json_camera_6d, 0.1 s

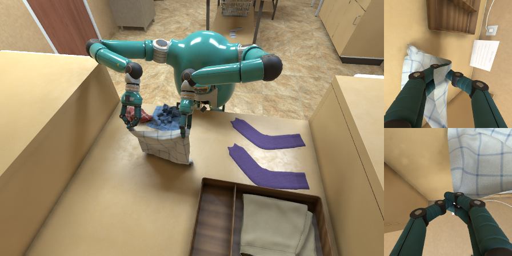R -270 -9 866, -11 99 11, 98 13 -17, 0, tips 0 1 141, 12 1 144, -12 0 144. L -35 30 825, -11 99 9, -18 7 -98, 0, tips 0 2 141, 12 -4 144, -12 -5 145. Base. Camera 878, -5 -64 -77
{"right": {"position": [-0.270, -0.009, 0.866], "rotation": [0.182, -0.089, 0.979, 0.977, 0.128, -0.170], "gripper": 0.000, "thumb": [0.000, 0.001, 0.141], "index": [0.012, 0.001, 0.144], "middle": [-0.012, 0.000, 0.144]}, "left": {"position": [-0.035, 0.030, 0.825], "rotation": [0.977, 0.126, -0.174, -0.184, 0.073, -0.980], "gripper": 0.000, "thumb": [0.000, 0.002, 0.141], "index": [0.012, -0.004, 0.144], "middle": [-0.012, -0.005, 0.145]}, "base": [0.000, 0.000, 0.000]}

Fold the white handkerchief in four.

{"right": {"position": [-0.273, 0.013, 0.867], "rotation": [0.182, -0.086, 0.980, 0.977, 0.128, -0.170], "gripper": 0.000, "thumb": [0.000, 0.014, 0.133], "index": [0.012, -0.011, 0.138], "middle": [-0.012, -0.010, 0.138]}, "left": {"position": [-0.037, 0.053, 0.827], "rotation": [0.976, 0.128, -0.174, -0.184, 0.071, -0.980], "gripper": 0.000, "thumb": [0.000, -0.010, 0.134], "index": [0.012, 0.008, 0.138], "middle": [-0.012, 0.008, 0.138]}, "base": [0.000, 0.000, 0.000]}
